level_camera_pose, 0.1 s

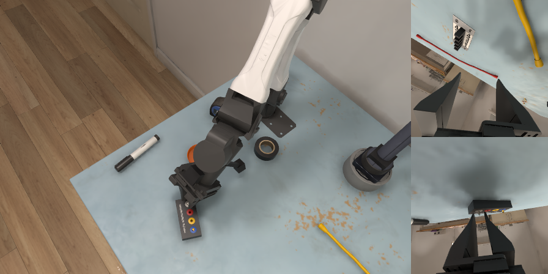R -18 669 221, -54 69 -48, 67 1 -74, 20. L 380 612 -117, -59 72 -37, 75 31 -59, 75. Camera 702, 3 86 50, 100 -3 0
R496667305446569452567501426020 L595653221441572463575531441075

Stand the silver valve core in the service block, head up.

R496667305446569452567500426003
